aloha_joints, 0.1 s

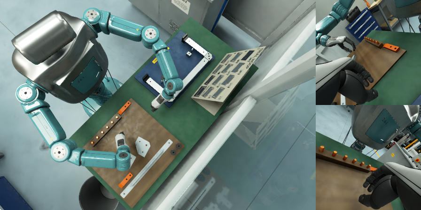R joints 86 29 -78 60 113 -102 -106, 510 -194 107, 0 0 -100, -75 66 0, 19, tips 15 30 125, 21 64 125, 4 64 125. L joints 94 23 -95 59 127 -71 -77, 557 97 106, 0 0 -100, 24 97 0, 19, tips 15 -30 124, 21 -64 125, 4 -64 125. Torso joints 285. Base. Camera 698 -116 1201, -12 19 -97, 83 55 0
[1.639, 0.400, -1.660, 1.024, 2.208, -1.234, -1.343, 0.19, 0.015, -0.030, 0.124, 0.021, -0.064, 0.125, 0.004, -0.064, 0.125, 1.494, 0.513, -1.354, 1.039, 1.970, -1.772, -1.858, 0.19, 0.015, 0.030, 0.125, 0.021, 0.064, 0.125, 0.004, 0.064, 0.125, 0.285, 0.000, 0.000, 0.000]

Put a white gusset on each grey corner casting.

[1.641, 0.408, -1.660, 1.036, 2.208, -1.232, -1.340, 0.19, 0.015, -0.030, 0.125, 0.021, -0.063, 0.126, 0.004, -0.064, 0.125, 1.495, 0.516, -1.354, 1.050, 1.971, -1.770, -1.849, 0.19, 0.015, 0.030, 0.125, 0.021, 0.063, 0.126, 0.004, 0.063, 0.126, 0.284, 0.023, -0.038, -0.002]
